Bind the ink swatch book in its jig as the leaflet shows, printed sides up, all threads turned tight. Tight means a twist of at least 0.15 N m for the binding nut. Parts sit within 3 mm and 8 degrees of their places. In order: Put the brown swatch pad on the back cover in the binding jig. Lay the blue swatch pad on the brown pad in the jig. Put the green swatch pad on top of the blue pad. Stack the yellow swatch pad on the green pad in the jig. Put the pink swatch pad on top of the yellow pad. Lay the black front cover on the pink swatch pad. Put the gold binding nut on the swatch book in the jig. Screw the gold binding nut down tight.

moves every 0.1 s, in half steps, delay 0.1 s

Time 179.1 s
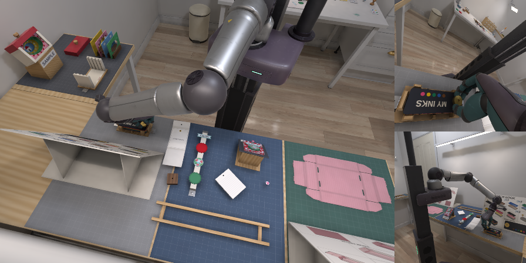C556 R451683381500600500564500577014t515532624i525561626m506561625r490540562l479539556e507584336

R501500504500560500500i497487495m500491496r500500497
R501500504500570500500l500500498
R501500504500574500500t505522492r500501497l500500498
R501500504500574500500e441494538
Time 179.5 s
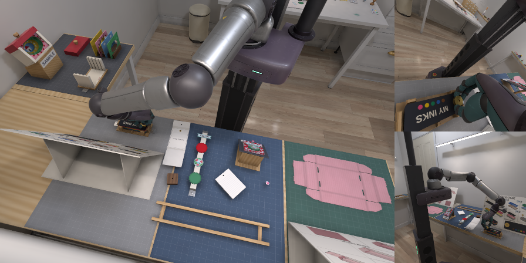C556 R451683382500600500584500554013t511532624i525559625m506561625r490540559l479539554e501584339

R503498503498572501500t510522492m500490495
R503498501498564501500t513522492m500489495r500501498l500501499
R503498501498552501500
R503498501500534500500t516522492m499488495r499501499
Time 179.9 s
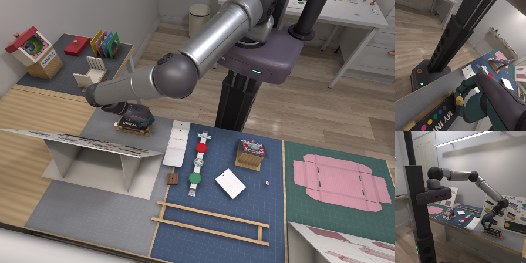C556 R451683382500600500599500515013t507533623i525558625m507563625r490541557l479540552e491582346

R503498501500518500500
Rt517523492r499502499l500501499
hold
Rt514522492i496485495m500493497
